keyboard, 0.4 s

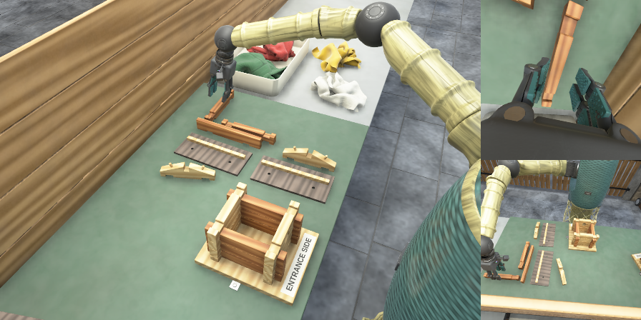R -87 797 1178, -16 98 8, -89 -18 42, 46. Base. Camera 880, -1 70 71, 100 1 0

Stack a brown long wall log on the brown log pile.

> a2 f28 j1
